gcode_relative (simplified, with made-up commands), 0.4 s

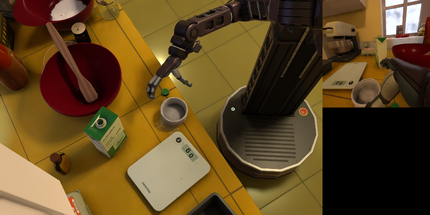R 201 -490 94, 71 23 -66, 43 -89 15, 81, tips 13 -27 93, 18 106 93, 3 107 94, -11 107 91, -25 103 73. Camera 684 -440 1105, -39 -7 -92, -7 100 -5

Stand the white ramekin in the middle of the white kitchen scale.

G91 G1 X23.6 Y5.6 Z-34.9 A-0.1 B0.1 C-2.8 S80.6
M100 (thumb) 0.0 4.9 3.8
M100 (index) 0.0 -4.6 3.5
M100 (middle) 0.1 -4.5 2.4
M100 (ring) 0.1 -4.7 3.5
M100 (little) 1.2 -4.1 3.6
